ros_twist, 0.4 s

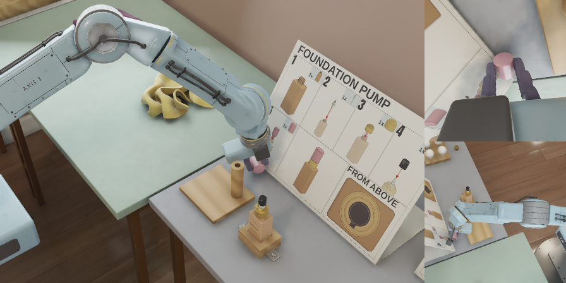R 681 -263 39, 26 -2 -96, -88 39 -25, 28. Camera 14 -963 1001, 44 58 -68, 79 -61 -1

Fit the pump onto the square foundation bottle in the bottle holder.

twist: {linear: {x: -0.028, y: -0.034, z: 0.167}, angular: {x: -0.80, y: 0.69, z: -0.28}}
gripper: {position: 0.000}
